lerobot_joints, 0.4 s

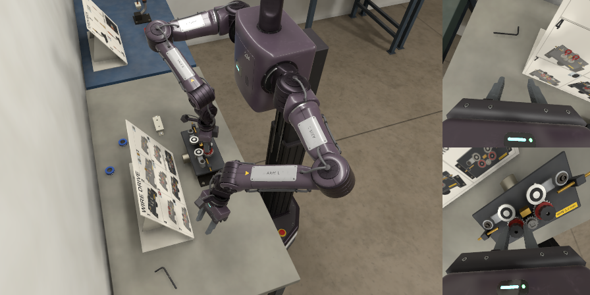R joints 88 6 -112 114 -71 -11 45, 285 20 110, 0 0 -100, -47 -88 0, 28. L joints 92 87 -122 126 -44 -35 -50, 408 356 121, 42 11 -90, 25 -97 0, 50. Torso joints 889. Base. Camera 538 904 1224, -21 -60 -77, -94 34 0
{"right_j1.pos": 87.7, "right_j2.pos": 5.8, "right_j3.pos": -111.8, "right_j4.pos": 113.8, "right_j5.pos": -70.5, "right_j6.pos": -11.0, "right_j7.pos": 44.7, "right_grip.pos": 26, "left_j1.pos": 92.0, "left_j2.pos": 86.9, "left_j3.pos": -122.2, "left_j4.pos": 125.5, "left_j5.pos": -43.8, "left_j6.pos": -35.4, "left_j7.pos": -50.0, "left_grip.pos": 45, "t1.pos": 888.7, "forward.pos": 0.0, "left.pos": 0.0, "turn_left.pos": 0.0}

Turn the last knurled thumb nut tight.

{"right_j1.pos": 87.6, "right_j2.pos": 5.6, "right_j3.pos": -111.6, "right_j4.pos": 113.7, "right_j5.pos": -70.8, "right_j6.pos": -11.0, "right_j7.pos": 98.7, "right_grip.pos": 0, "left_j1.pos": 92.0, "left_j2.pos": 87.0, "left_j3.pos": -122.1, "left_j4.pos": 125.5, "left_j5.pos": -43.9, "left_j6.pos": -35.3, "left_j7.pos": -50.0, "left_grip.pos": 45, "t1.pos": 888.0, "forward.pos": 0.0, "left.pos": 0.0, "turn_left.pos": 0.0}
